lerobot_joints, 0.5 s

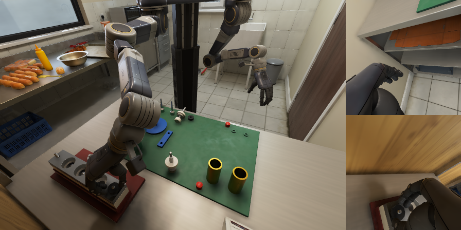R joints 28 87 -110 29 68 -78 96, 651 -463 923, 0 0 -100, 5 -100 0, 29, tips 17 26 125, 24 70 125, 7 71 125, -10 42 56, -22 41 51. L joints 18 -23 10 130 18 -78 -25, 302 270 833, -9 0 -100, -100 0 9, 96, tips 15 12 123, 21 -106 124, 4 -106 125, -13 -107 122, -28 -104 102. Torso joints 592. Base. Camera 898 -340 1321, -76 17 -63, 26 96 -6
{"right_j1.pos": 28.1, "right_j2.pos": 86.8, "right_j3.pos": -110.3, "right_j4.pos": 29.2, "right_j5.pos": 68.1, "right_j6.pos": -78.1, "right_j7.pos": 95.7, "right_grip.pos": 31, "right_thumb_x.pos": 17.4, "right_thumb_y.pos": 26.1, "right_thumb_z.pos": 124.5, "right_index_x.pos": 23.7, "right_index_y.pos": 70.1, "right_index_z.pos": 124.7, "right_middle_x.pos": 6.8, "right_middle_y.pos": 70.6, "right_middle_z.pos": 125.3, "right_ring_x.pos": -10.0, "right_ring_y.pos": 42.2, "right_ring_z.pos": 56.2, "right_little_x.pos": -21.8, "right_little_y.pos": 41.4, "right_little_z.pos": 51.1, "left_j1.pos": 17.8, "left_j2.pos": -23.4, "left_j3.pos": 9.7, "left_j4.pos": 129.7, "left_j5.pos": 17.6, "left_j6.pos": -77.6, "left_j7.pos": -25.2, "left_grip.pos": 100, "left_thumb_x.pos": 15.1, "left_thumb_y.pos": 12.0, "left_thumb_z.pos": 123.1, "left_index_x.pos": 21.1, "left_index_y.pos": -105.7, "left_index_z.pos": 124.2, "left_middle_x.pos": 4.0, "left_middle_y.pos": -106.2, "left_middle_z.pos": 125.3, "left_ring_x.pos": -12.5, "left_ring_y.pos": -106.9, "left_ring_z.pos": 121.5, "left_little_x.pos": -28.1, "left_little_y.pos": -104.4, "left_little_z.pos": 102.2, "t1.pos": 591.6, "forward.pos": 0.0, "left.pos": 0.0, "turn_left.pos": 0.0}

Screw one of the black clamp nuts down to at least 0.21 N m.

{"right_j1.pos": 38.1, "right_j2.pos": 90.2, "right_j3.pos": -113.0, "right_j4.pos": 45.7, "right_j5.pos": 67.7, "right_j6.pos": -66.3, "right_j7.pos": 85.9, "right_grip.pos": 29, "right_thumb_x.pos": 16.1, "right_thumb_y.pos": 27.3, "right_thumb_z.pos": 123.3, "right_index_x.pos": 23.7, "right_index_y.pos": 68.1, "right_index_z.pos": 124.7, "right_middle_x.pos": 6.9, "right_middle_y.pos": 71.1, "right_middle_z.pos": 125.3, "right_ring_x.pos": -10.5, "right_ring_y.pos": 41.7, "right_ring_z.pos": 56.6, "right_little_x.pos": -21.4, "right_little_y.pos": 41.4, "right_little_z.pos": 51.2, "left_j1.pos": 17.8, "left_j2.pos": -23.3, "left_j3.pos": 9.7, "left_j4.pos": 130.1, "left_j5.pos": 17.6, "left_j6.pos": -77.9, "left_j7.pos": -25.1, "left_grip.pos": 100, "left_thumb_x.pos": 15.1, "left_thumb_y.pos": 12.0, "left_thumb_z.pos": 123.1, "left_index_x.pos": 21.1, "left_index_y.pos": -105.7, "left_index_z.pos": 124.2, "left_middle_x.pos": 4.0, "left_middle_y.pos": -106.2, "left_middle_z.pos": 125.3, "left_ring_x.pos": -12.5, "left_ring_y.pos": -106.9, "left_ring_z.pos": 121.5, "left_little_x.pos": -28.1, "left_little_y.pos": -104.4, "left_little_z.pos": 102.2, "t1.pos": 590.0, "forward.pos": 0.1, "left.pos": 0.1, "turn_left.pos": 0.0}
